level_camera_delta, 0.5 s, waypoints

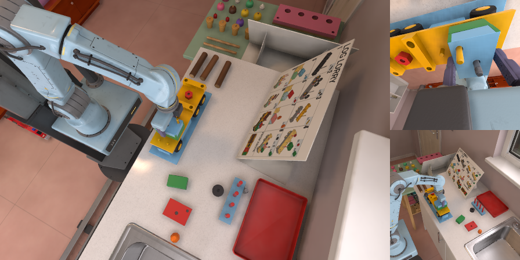R -118 646 316, -1 100 -1, -41 -1 -91, 63. Base. Camera 769, -6 92 38, 100 6 0

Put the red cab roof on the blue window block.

R502436486501500499500 B500500500
